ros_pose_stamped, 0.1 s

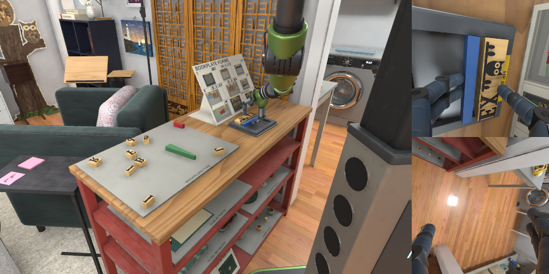R 412 -330 221, 59 -19 -78, 75 -24 62, 126, tips 0 -75 146, 12 74 147, -12 74 147. L 608 132 40, 28 24 -93, 70 61 37, 48, tips 0 33 145, 12 -32 147, -12 -32 147. Base. Camera -462 428 527, 87 -7 -48, -8 -100 0
right_pose: {position: {x: 0.4116, y: -0.3299, z: 0.2211}, orientation: {x: 0.764, y: 0.555, z: 0.193, w: 0.266}}
right_gripper: {position: 0.1261}
right_thumb: {thumb_x: 0.0000, thumb_y: -0.0749, thumb_z: 0.1456}
right_index: {index_x: 0.0115, index_y: 0.0737, index_z: 0.1467}
right_middle: {middle_x: -0.0115, middle_y: 0.0737, middle_z: 0.1467}
left_pose: {position: {x: 0.6080, y: 0.1320, z: 0.0398}, orientation: {x: 0.410, y: 0.892, z: 0.169, w: 0.081}}
left_gripper: {position: 0.0475}
left_thumb: {thumb_x: 0.0000, thumb_y: 0.0328, thumb_z: 0.1453}
left_index: {index_x: 0.0115, index_y: -0.0317, index_z: 0.1468}
left_middle: {middle_x: -0.0115, middle_y: -0.0319, middle_z: 0.1466}
base: {forward: 0.0000, left: 0.0000, turn_left: 0.000}

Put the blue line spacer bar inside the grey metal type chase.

right_pose: {position: {x: 0.4117, y: -0.3302, z: 0.2210}, orientation: {x: 0.764, y: 0.555, z: 0.193, w: 0.266}}
right_index: {index_x: 0.0115, index_y: 0.0736, index_z: 0.1468}
right_middle: {middle_x: -0.0115, middle_y: 0.0736, middle_z: 0.1468}
left_pose: {position: {x: 0.6144, y: 0.1384, z: 0.0397}, orientation: {x: 0.410, y: 0.892, z: 0.169, w: 0.082}}
left_gripper: {position: 0.0478}
left_thumb: {thumb_x: 0.0000, thumb_y: 0.0333, thumb_z: 0.1453}
left_index: {index_x: 0.0115, index_y: -0.0319, index_z: 0.1468}
left_middle: {middle_x: -0.0115, middle_y: -0.0323, middle_z: 0.1466}
